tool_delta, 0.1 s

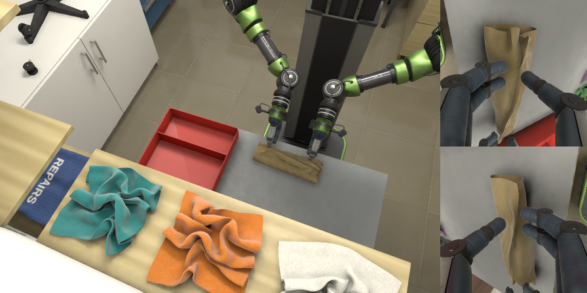R 110 1115 625, -18 87 -47, 34 50 80, 18, tips 0 -18 145, 12 17 147, -12 17 146. L 255 1108 561, -21 86 -46, -32 -50 -80, 17, tips 0 18 145, 12 -17 147, -12 -17 147. Base. Camera 1183, -7 88 48, 100 8 0

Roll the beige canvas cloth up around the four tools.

R499505490500500500501t500500500i500500500m500499500 L500496490500500500499t500500500i500500500m500500500 B500500500
